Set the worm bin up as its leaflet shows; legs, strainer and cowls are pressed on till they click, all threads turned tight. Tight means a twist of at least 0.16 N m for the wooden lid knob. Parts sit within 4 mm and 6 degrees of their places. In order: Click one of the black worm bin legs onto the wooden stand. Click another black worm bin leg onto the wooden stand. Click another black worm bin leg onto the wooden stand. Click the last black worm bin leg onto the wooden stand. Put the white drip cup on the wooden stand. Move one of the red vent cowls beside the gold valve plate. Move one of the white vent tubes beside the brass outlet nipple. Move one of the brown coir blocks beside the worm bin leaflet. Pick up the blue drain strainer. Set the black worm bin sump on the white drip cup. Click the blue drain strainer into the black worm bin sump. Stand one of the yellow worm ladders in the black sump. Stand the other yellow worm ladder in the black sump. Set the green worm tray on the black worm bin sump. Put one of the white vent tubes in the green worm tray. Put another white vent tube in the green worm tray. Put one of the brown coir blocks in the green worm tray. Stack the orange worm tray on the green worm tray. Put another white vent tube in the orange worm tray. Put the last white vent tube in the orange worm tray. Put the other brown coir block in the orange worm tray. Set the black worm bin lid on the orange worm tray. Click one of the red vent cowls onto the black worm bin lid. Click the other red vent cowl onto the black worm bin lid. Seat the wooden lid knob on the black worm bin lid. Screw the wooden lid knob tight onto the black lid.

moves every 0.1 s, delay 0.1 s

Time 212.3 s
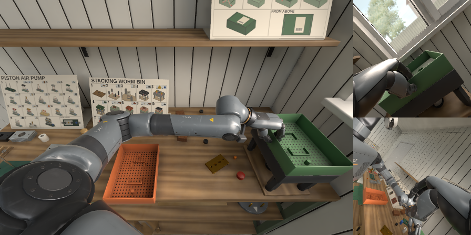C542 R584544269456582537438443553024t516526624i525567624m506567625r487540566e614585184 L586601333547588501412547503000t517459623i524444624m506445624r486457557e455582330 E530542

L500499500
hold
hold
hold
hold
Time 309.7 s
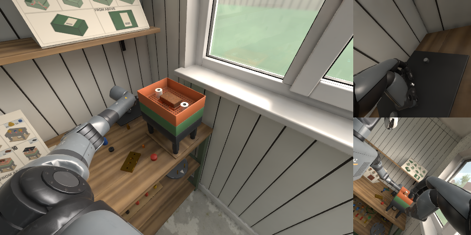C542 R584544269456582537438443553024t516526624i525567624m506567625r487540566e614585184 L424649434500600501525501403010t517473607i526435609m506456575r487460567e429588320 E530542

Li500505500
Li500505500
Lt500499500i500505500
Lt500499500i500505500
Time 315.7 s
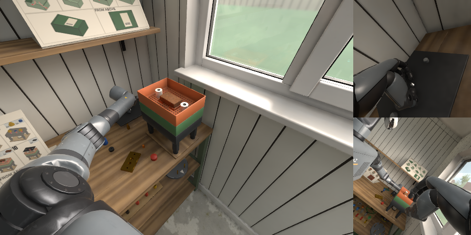C541 R584544269456582537438443553024t516526624i525567624m506567625r487540566e614585184 L424649434500600500524500403012t517474607i526434609m506456575r487460567e430588321 E530542

hold
hold
L500500499
hold
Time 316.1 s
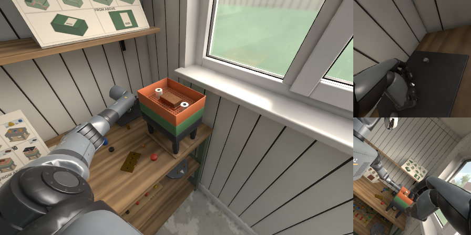C541 R584544269456582537438443553024t516526624i525567624m506567625r487540566e614585184 L424649434500600500524500403012t517474607i526434609m506456575r487460567e429588321 E530542

Lt500497500i500503500
Lt500495501i500505500
Lt500496500i500505500
Lt500497500i500505500
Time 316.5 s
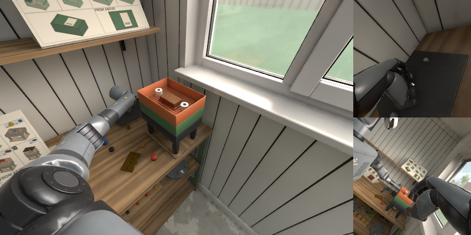C542 R584544269456582537438443553024t516526624i525567624m506567625r487540566e614585184 L424649433500600500524500403006t517470608i525438609m506456575r487460567e429588320 E530542

Li500505500
Lt500498500i500505500
Lt500498500i500505500
Lt500497500i500505500
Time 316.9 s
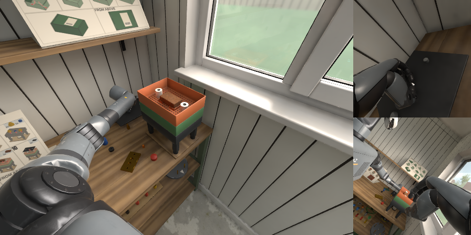C542 R584544269456582537438443553024t516526624i525567624m506567625r487540566e614585184 L424649433500600500524500403001t517468607i525444609m506456575r487460567e429588320 E530542

Lt500496500i500502500
Lt500496500i500499500
Lt500499499i500502499
Lt501496498i500506497m500500497r500500498
Lt501493496i499510494r500500497
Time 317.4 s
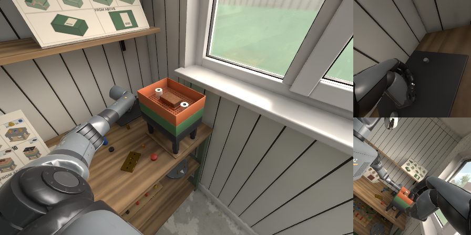C541 R584544269456582537438443553024t516526624i525567624m506567625r487540566e614585184 L424649433500600500524500403000t517465607i525446609m506456574r487460566e429588320 E530542

Lm500500497
Lt501492496i499509495m500500497r500500497
Lt501493497i499508496m500500497r500500497
Lt501496499i500505498m500500497r500500497
Lt501497499i500504498m500500497r500500497
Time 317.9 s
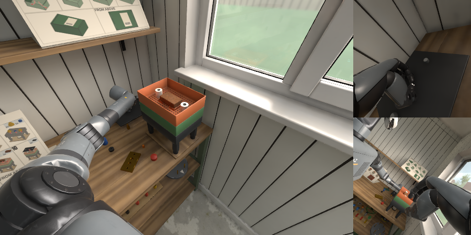C542 R584544269456582537438443553024t516526624i525567624m506567625r487540566e614585184 L424649434500600500524500403000t517465607i524447609m506456570r487460562e429588320 E530542

Lm500500497
L500500500m500500497r500499498
L500496500m500500497r500499498
L500492500
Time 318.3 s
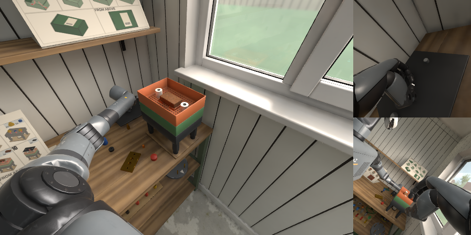C542 R584544269456582537438443553024t516526624i525567624m506567625r487540566e614585184 L424648433500600500524500403000t517465607i524447609m506456565r487459558e429588320 E530542

L500487500
L500485499t501495498i500505497m500499499r500499499
L500485499i499506496
L500487500t501493497i499507496r500499499
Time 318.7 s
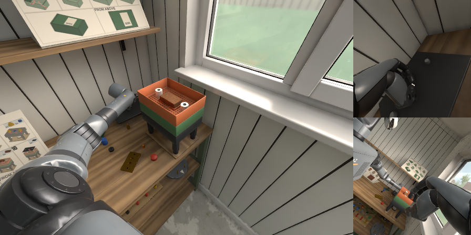C542 R584544269456582537438443553024t516526624i525567624m506567625r487540566e614585184 L424644433500600500524500403000t517465607i524447609m506455564r487458557e427587319 E530542

L499492500
Lt502492496i499508495
Lt502491496
Li499510494
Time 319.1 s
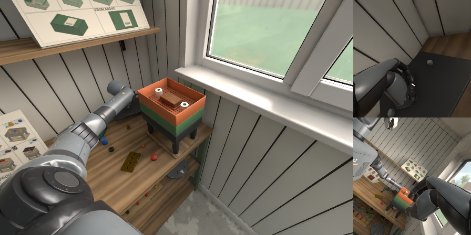C542 R584544269456582537438443553024t516526624i525567624m506567625r487540566e614585184 L424642433500600500524500403000t516465607i524447609m506455564r486457557e426586319 E530542

L501498500t503490496
Le505505500
Le510509500
Le512510500
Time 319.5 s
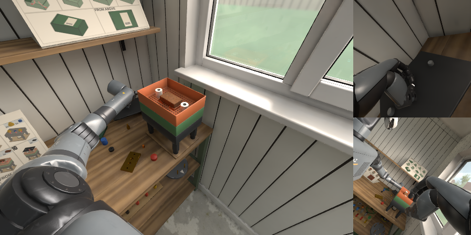C542 R584543269456582537438443553024t516526624i525567624m506567625r487540566e614585184 L424641433500600500524500403000t516465608i524448610m506455564r486457557e428588319 E530542

Le513509501
hold
hold
hold
